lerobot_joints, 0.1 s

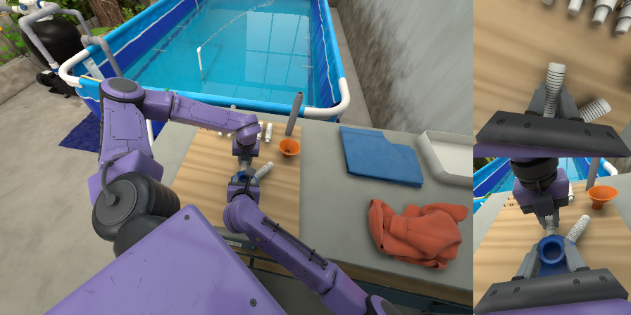R joints 47 -11 87 91 -25 80 43, 356 292 95, 61 57 -55, 68 -73 0, 46. L joints 106 76 51 115 54 79 63, 437 369 51, 8 7 -99, 69 -72 0, 26. Torso joints 769. Base. Head 47 53. Camera 101 55 677, 41 44 -80, 73 -68 0
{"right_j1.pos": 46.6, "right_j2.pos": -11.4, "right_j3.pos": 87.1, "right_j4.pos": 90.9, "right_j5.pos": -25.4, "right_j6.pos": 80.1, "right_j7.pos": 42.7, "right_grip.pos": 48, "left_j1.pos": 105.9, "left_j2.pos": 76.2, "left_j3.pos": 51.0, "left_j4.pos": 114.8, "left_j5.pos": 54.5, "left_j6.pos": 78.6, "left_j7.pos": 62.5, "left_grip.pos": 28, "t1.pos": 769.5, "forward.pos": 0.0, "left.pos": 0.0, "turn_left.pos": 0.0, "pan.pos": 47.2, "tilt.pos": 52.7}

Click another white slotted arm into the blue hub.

{"right_j1.pos": 46.5, "right_j2.pos": -11.9, "right_j3.pos": 87.2, "right_j4.pos": 89.9, "right_j5.pos": -25.4, "right_j6.pos": 79.3, "right_j7.pos": 43.0, "right_grip.pos": 38, "left_j1.pos": 106.1, "left_j2.pos": 77.0, "left_j3.pos": 50.6, "left_j4.pos": 118.0, "left_j5.pos": 52.8, "left_j6.pos": 79.4, "left_j7.pos": 64.9, "left_grip.pos": 0, "t1.pos": 769.6, "forward.pos": 0.0, "left.pos": 0.0, "turn_left.pos": 0.0, "pan.pos": 47.1, "tilt.pos": 52.6}
